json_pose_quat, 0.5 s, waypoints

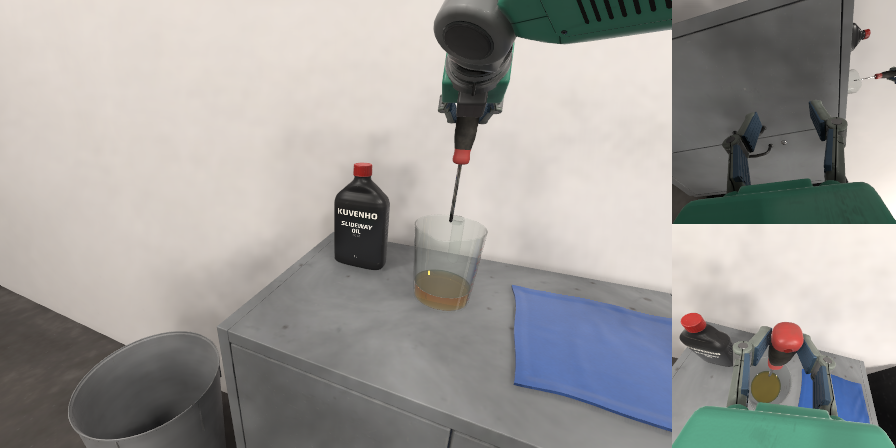R 677 86 724, 89 8 -46, 9 -100 0, 32. L 213 241 219, 100 0 0, 0 0 100, 60. Base. Head 26 21. Camera 125 44 745, 84 40 -37, 44 -90 0
{"right": {"position": [0.677, 0.086, 0.724], "rotation": [0.025, -0.853, -0.038, -0.520], "gripper": 0.032}, "left": {"position": [0.213, 0.241, 0.219], "rotation": [0.498, 0.501, 0.501, 0.501], "gripper": 0.060}, "base": [0.000, 0.000, 0.000], "head": [0.451, 0.371]}

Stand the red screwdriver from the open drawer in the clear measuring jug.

{"right": {"position": [0.695, 0.095, 0.634], "rotation": [0.019, -0.872, -0.044, -0.486], "gripper": 0.023}, "left": {"position": [0.212, 0.241, 0.219], "rotation": [0.501, 0.498, 0.499, 0.502]}, "head": [0.446, 0.377]}
